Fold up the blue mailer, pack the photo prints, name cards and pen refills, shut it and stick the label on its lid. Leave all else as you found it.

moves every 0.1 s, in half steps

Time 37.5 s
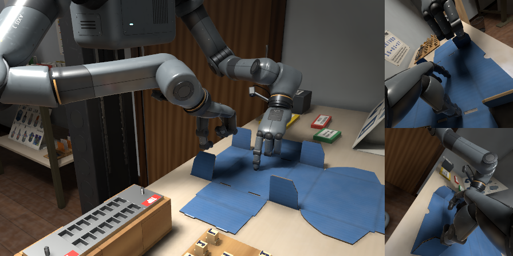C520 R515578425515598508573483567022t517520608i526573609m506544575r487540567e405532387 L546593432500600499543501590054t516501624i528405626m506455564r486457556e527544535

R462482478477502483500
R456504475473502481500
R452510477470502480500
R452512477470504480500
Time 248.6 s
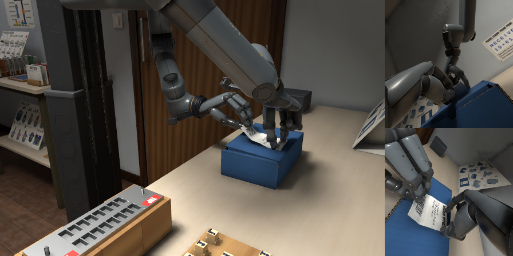C520 R553575422511599492575497566020t516519623i525568624m506544573r487540565e471476373 L533569435571552453456585529000t517461623i524447624m506449624r487452620e471529547

R496520498t501510499i499493499m500500497r500500497 Lt501495498i500503499m500503498
R499516498t501500500i501506501m500500502r500500503 Lt500499500i500501500m500501500
R499514498t501499501i501509502 L505500497t500501500i500499500m500499500r500499500
Ri501510502 L503494498t500502500i500498500m500498500r500498500
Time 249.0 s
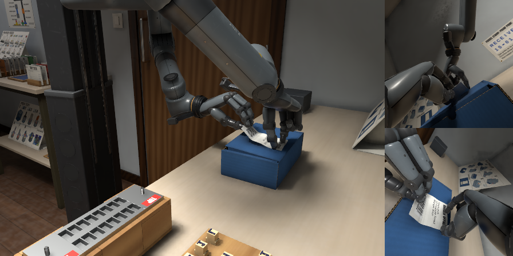C520 R553575422511599492575496566019t517521623i526570625m506544574r487540567e471476372 L533569435571552453456585529000t517462623i524446624m506449624r487452620e471529547

R497514499t501499501i501508501 L503494498t500502500i500497500m500497500r500497500
Lt500503500i500497500m500497500r500497500
Ri501506501 L496498505t500509500i501492500m500489500r499492500
L480498514t500513500i501491500m500488500r499487501
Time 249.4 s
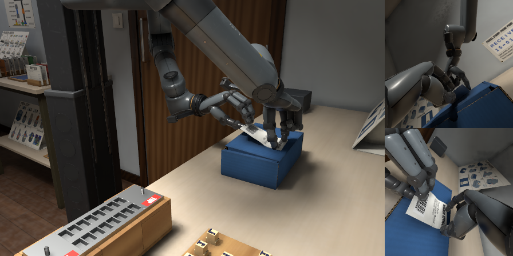C520 R554575422512599492575496566023t517520624i526575625m506544575r487540567e471476372 L532568435571552453456585529012t517469623i525440624m506441624r487445620e471529548

Ri500502500 L461494529t500512500r499488501
L443488549t500508500i500496501r499491501e470488556
Ri500497499 L456484564t500505500e478482570
Ri499496500 L496480576t500502500e491476577
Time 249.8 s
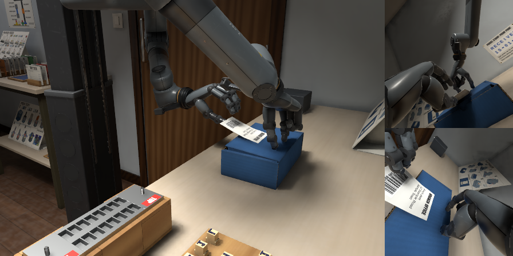C520 R553575422512599492575497566022t517521623i526575625m506544575r487540567e471476373 L523565447571553453456585529028t517479623i525434625m506434624r486434621e465527559

L527478584t501500500e501470578
Ri500498500 L543478586t500498500e509466576
R493504504t501499501 L543478583t500497500e511462572
R485482513 L543476583t500497500e512458569
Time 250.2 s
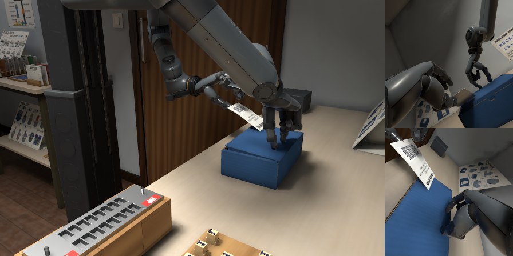C520 R553575422511599492575497566021t517521624i526572625m506544575r487540567e472475372 L531560466571553453456585529026t517477623i525434625m506434624r486434621e467520575

R474472527 L534480568t500497500
R458478536 L515490535
R452500530t499501499 Lt500498500
R474522511
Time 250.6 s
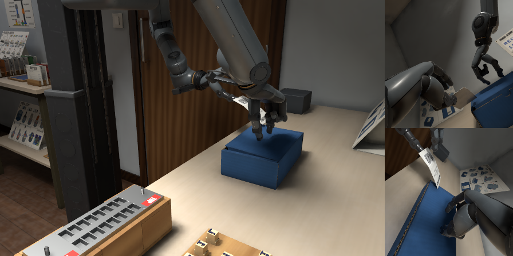C520 R545572429512599492575496566021t517520624i526572625m506544575r487540567e480460375 L534558473571552453456585529024t517475623i525434625m506434624r486434621e468515582

R491532501e499528503
R498524497e492528498
R496506500e496506498 Lt500499501
R487486505e505474501 L503502501
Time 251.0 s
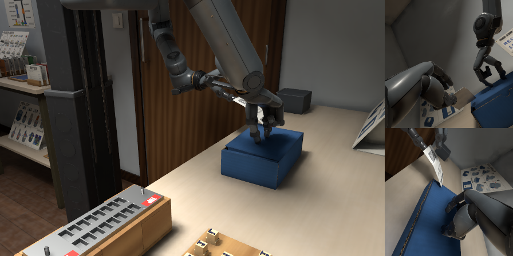C520 R544574428511599492575496566019t516522623i526572625m506544575r487540567e480462375 L534558472571552453456585529023t517474624i525434625m506434624r486434621e468515582

R474474515t501498501e517450509
R460480527e519452512
R454504529e512486509 Lt499500500
R473524513e501518502
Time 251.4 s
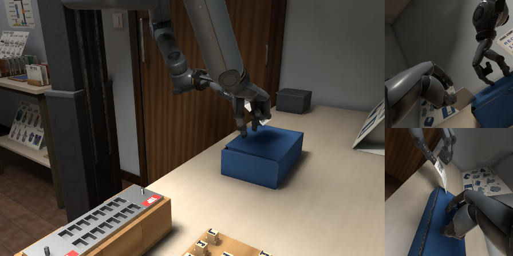C520 R536572434512599493575496566021t517520624i526572625m506544575r487540567e483454377 L534558473571552453456585529022t517473624i525434625m506434624r486434621e468515582

R492532502e497530499 Lt499501499
R502522499e497522499 Lt500501499
R501522497e497520499
Rt501501500e493520495
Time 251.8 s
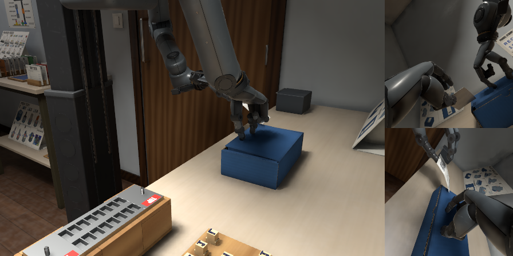C520 R536574434511599492575497566022t516519624i526572625m506544575r487540567e484456378 L534558473571552453456585529023t516474623i525434625m506434624r486434621e468515582

Rt501502500
hold
Rt501503500
R500502496502502499500t501497500i500507500 L504496500i499506499m500505500r500505500
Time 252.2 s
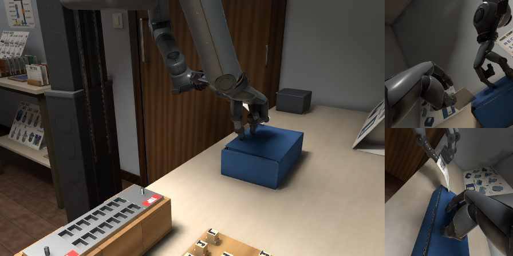C520 R536574434511599492575497566023t516519623i526572625m506544575r487540567e484456378 L534558473571552453456585529023t516474623i525434625m506434624r486434621e468515582

R501462495502504499500t501490500i501514500 L507488505
R505440497503512498500t501481500i502519499 L509480508i499505500m500505500r500505500
R505458497503526498500t500481500i502517500e497464499 L506478510i500504500m500505500r500505500
R503490494503534498500t500483500i502515500e495498496 L503476510i500504500m500505500r500505500
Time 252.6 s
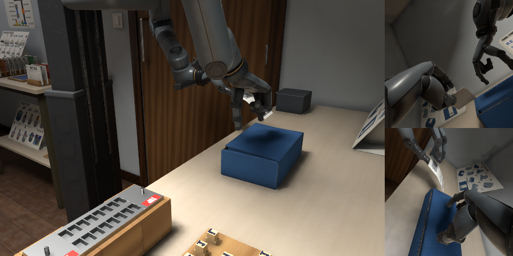C520 R537566433510599493583496555053t517500624i528594625m506544575r487540567e483448377 L536554475571553453456585529016t516474623i525442624m506441625r486441621e468513584

R504504491503536498500t500484498i501510500e494516494 L505476509i500505500m500505500r500505500
R506508490503538498500i501509499e489526488 L509480508i500504500m500505500r500505500
R507508489503538498500e485534486 L511484512i500505500m500505500r500505500
R504510491503538498500e483536487 L513488515t501497500i500501500m500500499r500505500
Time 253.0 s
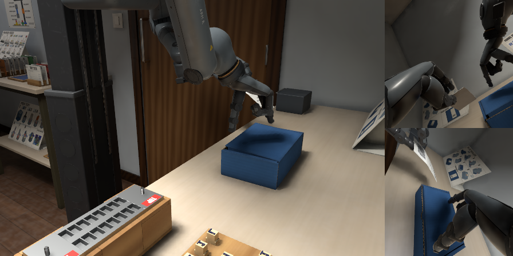C520 R538567431509599493594494533070t517488622i529605624m506544575r487540567e481453375 L538550477571553453456585529011t516474623i524446625m506447625r487446621e468510587

R505506493503538498500e481542488 L513488515t501493499i500502499m500500499
R504506495503536498500e475546484 L514488517t501492498
R505506493503536498500e478548490 L516490516t500492499i500503499m500502500r500502500
R506508490503538498500 L515490514r500502500
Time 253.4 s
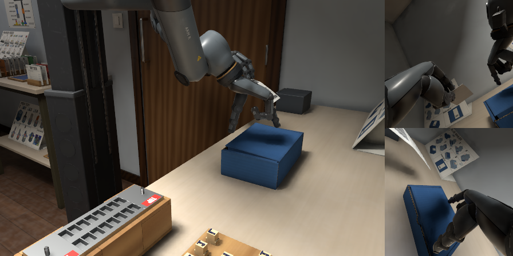C520 R539569429508600494600493502071t517487622i529606624m506544575r487540567e476463373 L541548481571553453456585529000t517465622i524449624m506448624r487450621e469508590

R507508489503538498500 L518490515t500497500r500502500
R507506492503538498500 L519492517t500497500i500503500m500502500r500502500
R506506494504536500500 L517492518m500503499
R506506494504536500500e512518514 L517494518t500497499i500504499
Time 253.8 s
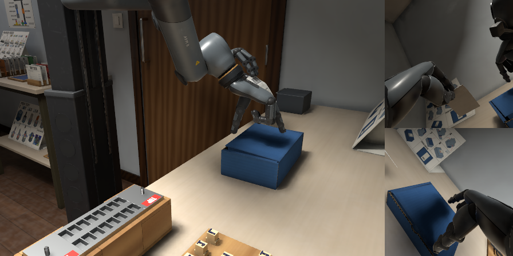C520 R540570427506600495596493473071t517487622i529606624m506544575r487540567e477468374 L545546484571553453456585529000t517464623i524450624m506449624r487452621e470506592

R504508491502538499500 L516494516t500495499m500503500
R507506492502538499500 L519494517i500504499
R507506492503538498500 L519494517
R505504493503530498500 L514496513t501494499i500504499m500503499
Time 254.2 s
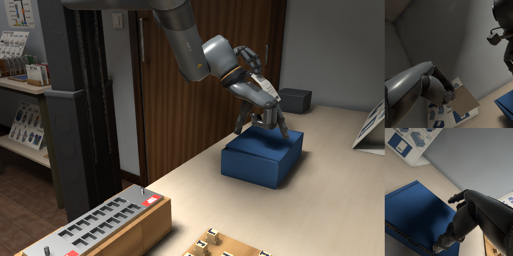C520 R541571425506600496586493450071t517487622i529606624m506544575r487540567e478473376 L548545487571553453456585529000t517464623i524451624m506450625r487453621e472503594

R502502496 L507496508i500505498
Lt501493498
Lm500503499
hold
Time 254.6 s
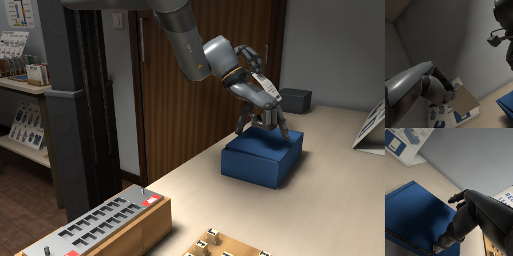C520 R542572425506600497583493445071t517487622i529606624m506544575r487540567e478474377 L549544488571553453456585529000t517464623i524451624m506451625r487453621e472503595

hold
hold
L497500502
hold
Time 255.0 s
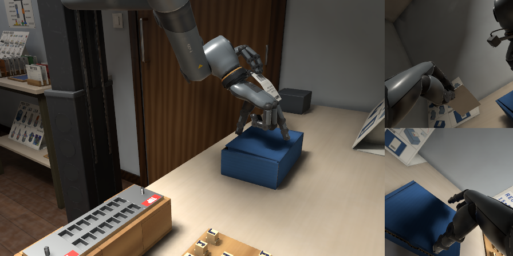C520 R542572425506600496583493445071t517487622i529606624m506544575r487540567e479474377 L549544489571553454456585529000t517464623i524451624m506451625r487453621e472502595

hold
hold
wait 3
Rt500496499i501506498m500502508r500500502
Rt500487494i502514492m500518528r500502517
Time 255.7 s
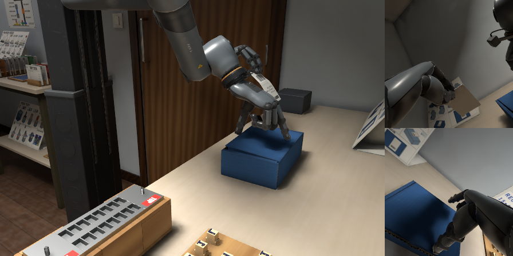C520 R542572425506600496583493445073t517486621i529607623m506544577r487540568e479474377 L549544489571553454456585529000t517464623i524451624m506451625r487453621e472502595

Rt500482490i502520487m500554539r498532543
Rt500482488i502519485m500576524r494571540
Rm500568502r493584515
Rt500494494
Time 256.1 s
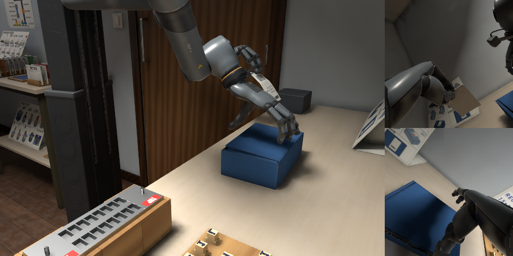C520 R542572425506600496583493445096t517465609i532628608m506618613r482605615e479474377 L549544489571553454456585529000t517464623i524451624m506451625r487453621e472502595

hold
Rr499508495
hold
R501508502
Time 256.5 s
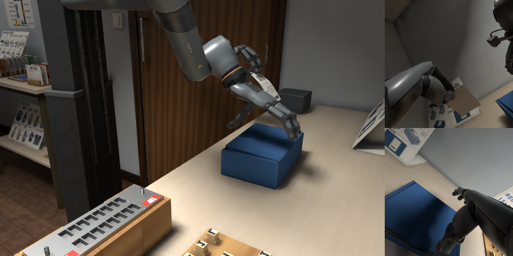C520 R542572425506600496583493445096t517463606i532630606m506631608r479631604e479474377 L549544489571553454456585529000t517464623i524451624m506451625r487453621e472502595

R501534506501492502500e510512513
R502552508500486504500
R503546505
R501532502
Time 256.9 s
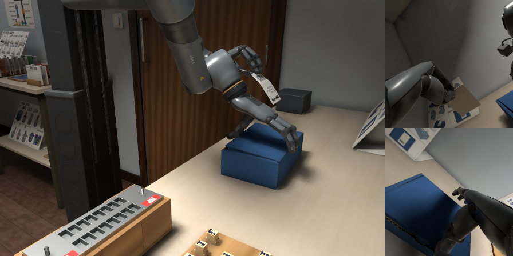C520 R542581426504600497587495450096t516463606i532630606m506631608r479631604e480478380 L549544489571553454456585529000t517464623i524451624m506451625r487453621e472502595

R498526501502500499500
R496532498
L502502499
Rt503500500
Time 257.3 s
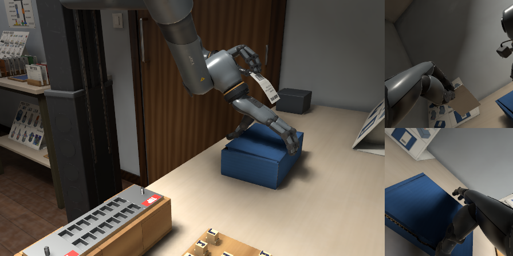C520 R542581427502600500587498451096t515463606i532630606m506631608r479631604e480478380 L548544489571552453456585529000t517464623i524451624m506451625r487453621e472502595

R497528495
hold
R497512495493500492500t504500500
R499472494e500484493
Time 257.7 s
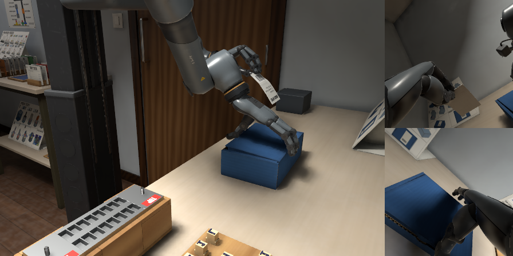C520 R542581427501600500587499451096t517463606i532630606m506631608r479631604e480478380 L548544489571552453456585529000t517464623i524451624m506451625r487453621e472502595

R502440496493494492500t503500500e496460481
R511446498495480496500t500499500e493458481
R512472500499468498500t498500500e495468487
R515490498499464498500
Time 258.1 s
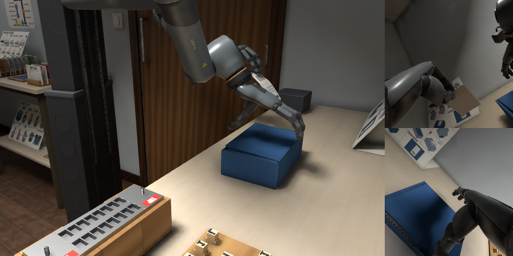C520 R544572426503600498593496463096t518463607i532630606m506631608r479631604e479470376 L549544489571553454456585529000t517464623i524451624m506451625r487453621e472502595

R519496496500464500500
R520496498501462502500
R517496497501462502500
R515496498500464500500e500482496
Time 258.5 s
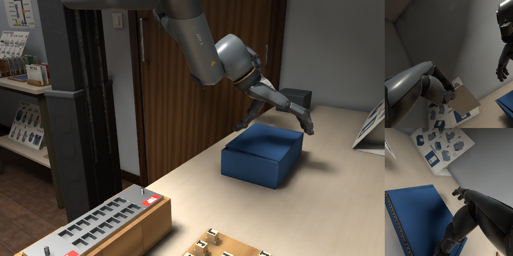C520 R548571426503600499600497494096t517463607i532630606m506631608r479631604e478466374 L549544489571553454456585529000t517464623i524451624m506451625r487453621e472502595

R517496497500464500500
R517498497501462502500
R517498497501462502500
R517496497501464502500
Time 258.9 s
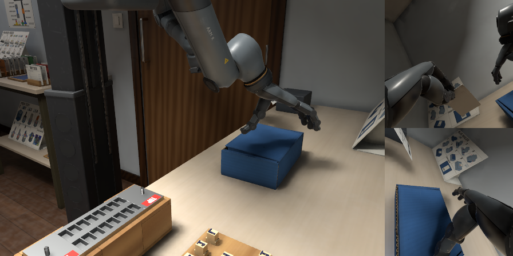C520 R552571425503600499597498523096t517463607i532630606m506631608r479631604e478464374 L549544489571553454456585529000t517464623i524451624m506451625r487453621e472502595

R517496497501464502500
R518496499501464502500
R518496499501464502500
R518496499501464502500
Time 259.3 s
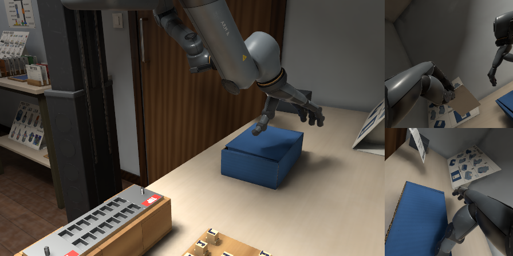C520 R555570425501600500587499548096t517463607i532630606m506631608r479631604e479463375 L549544489571553454456585529000t517464623i524451624m506451625r487453621e472502595

R517498497501464502500 Lt501492498i500503499m500504498
R518498499500462500500
R518496499498462501500
R518496499499464503500
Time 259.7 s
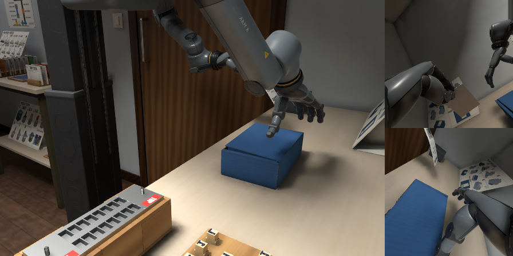C520 R559569425501600499570500571096t517463607i532630606m506631608r479631604e482464377 L549544489571553454456585529000t517464623i524450625m506451625r487453621e472502595

R515496498501468502500 Li500505498
R507498500501482502500
R502500499
R500500500500500500500
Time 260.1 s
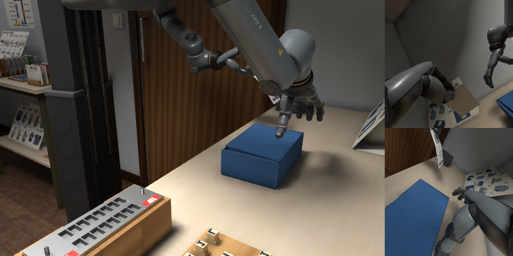C520 R561569424500600500562500579096t517463607i532630606m506631608r479631604e485465380 L549544489571553454456585529000t517464623i524451624m506451625r487453621e472502595

hold
hold
Rt500503503i500496505m500489505r500496503
Rt500510508i499488511m500453506r503473510
Rt500517512i498480514m500425486r506428499
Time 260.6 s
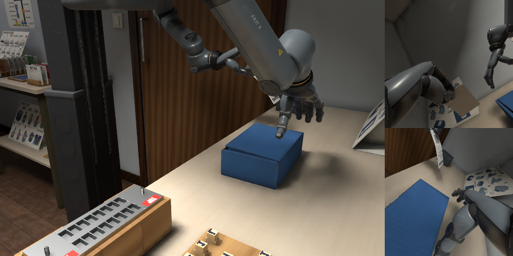C520 R561569424500600500562500579096t517465608i532628609m506623611r480628606e485465380 L549544489571553454456585529000t517464623i524450624m506451625r487453621e472502595

Rt500519512i498480512m500432466r507420471
Ri499487507m500462463r504445454
Rt500508503r501480465
hold
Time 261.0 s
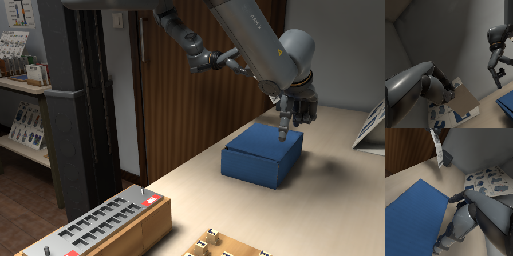C520 R561569424500600500562500579073t517486621i529606623m506544577r487541571e485465380 L549544489571553454456585529000t517464623i524450624m506451625r487453621e472502595

Rr500499495
hold
Rr500500499
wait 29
Lm500502499
hold
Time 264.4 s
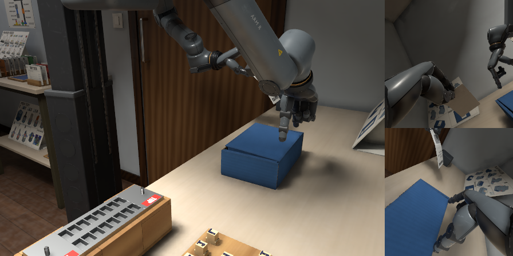C520 R561569424500600500562500579071t517487622i529606624m506543575r487540567e485465380 L549544489571553454456585529000t517464623i524450624m506451625r487453621e472502595

hold
hold
hold
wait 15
R496518498502502499500
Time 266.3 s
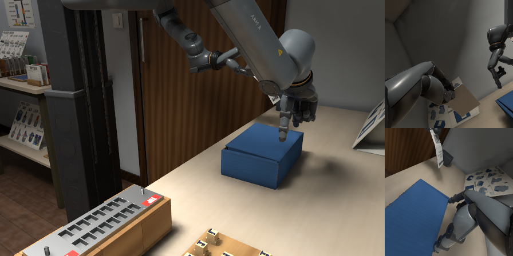C520 R561569424500600500562500579071t517487622i529606624m506543575r487540567e485465380 L549544489571553454456585529000t517464623i524451624m506451625r487453621e472502595

R494534494502504499500
R494536494502502499500
R501524497
R500516500
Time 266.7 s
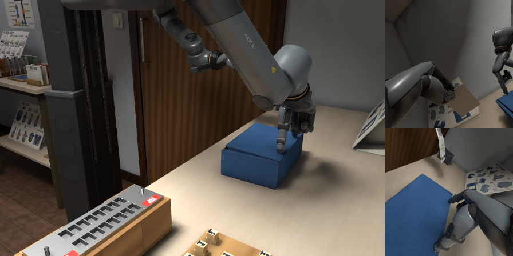C520 R560576423500600501563499578071t517487622i529606624m506543575r487540567e483472380 L549544489571553454456585529000t517464623i524451624m506451625r487453621e472502595

R498510501
hold
Ri500499500
R500504500
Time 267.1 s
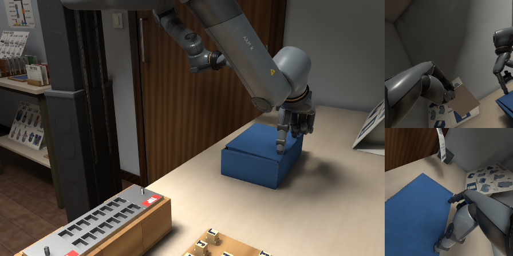C520 R560577424501600501563499578071t517487621i529606623m506543575r487540567e483473380 L549544489571553454456585529000t517464623i524451624m506451625r487453621e472502595

hold
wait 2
R502506499
R505510497i500498501
R509508492t500501500
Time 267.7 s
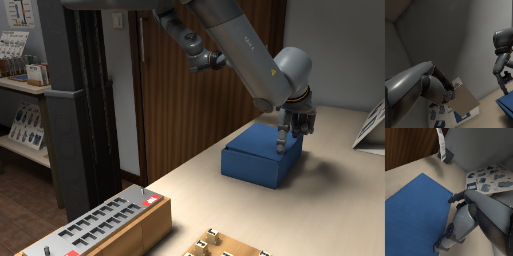C520 R560577424500600501563499578072t518486621i529606623m506543575r487540567e484473381 L549544489571552453456585529000t517464623i524451624m506451625r487453621e472502595

R512508489
R516510488t499502499i500498500
R518510487t499503500
R517510486t498505501
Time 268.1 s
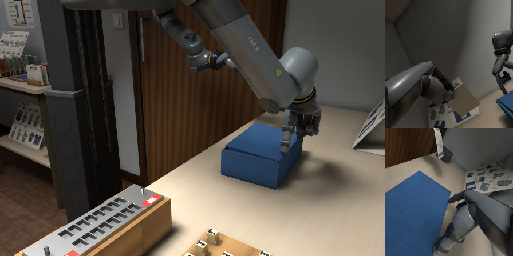C520 R563577422500600501563499578072t519486621i529605623m506543575r487540567e485474383 L549544489571552453456585529000t517464623i524451624m506451625r487453621e472502595

R515510487t497506502
R516510488t497504502i500501500
R516504491t500498500
R508500493i500501500
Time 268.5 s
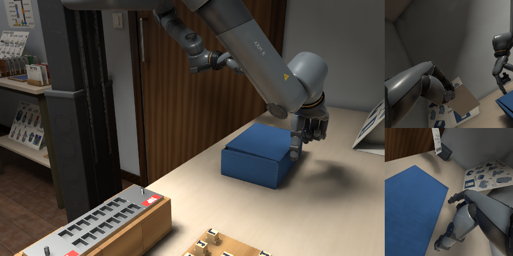C520 R567579419500600501563499578068t516490622i529605623m506543575r487540567e486477385 L549544489571553454456585529000t517464623i524451624m506451625r487453621e472502595

hold
Rt500498500
hold
hold
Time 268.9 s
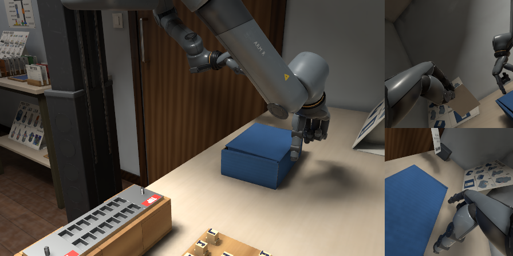C520 R567579419500600501563499578071t517487622i529605623m506543575r487540567e486477385 L549544489571553454456585529000t517464623i524451624m506451625r487453621e472502595

hold
R494478506
R484460512
R469468518
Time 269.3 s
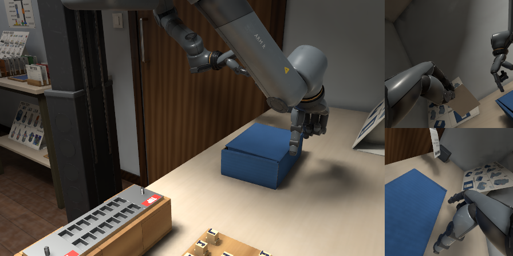C520 R565575420501600501563499578071t517487622i529605623m506543575r487540567e485472382 L549544489571553454456585529000t517464623i524451624m506451625r487453621e472502595

R458492527
R468510521
R483520510
R495524503
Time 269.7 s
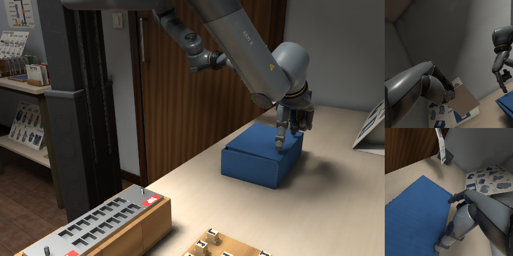C520 R559575424501600501563499578071t517487622i529605623m506543575r487540567e483471380 L549544489571553453456585529000t517464623i524451624m506451625r487453621e472502595

R498524501
R500514500
Rt500502501
hold
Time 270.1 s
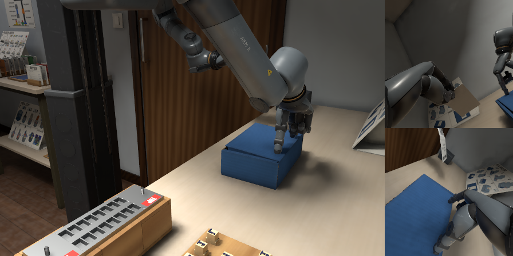C520 R559577424501600501563498578073t517485621i529605623m506543575r487540567e483473380 L548544489571552453456585529000t517464623i524451624m506451625r487453621e472502595

hold
R501514497t500503501
R502514496
R506514494
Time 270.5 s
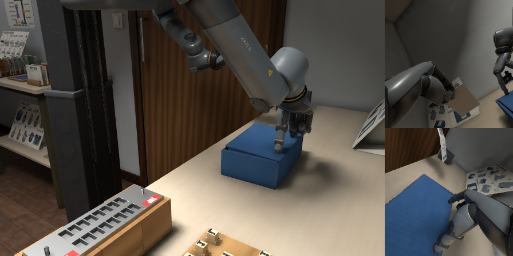C520 R559577424501600502563498578072t517486621i529605623m506543575r487540567e483473380 L548544489571552453456585529000t517464623i524451624m506451625r487453621e472502595

R508512493
R509512492t499504501i500499500
R510512490i500498500
Rt498505502i500496501
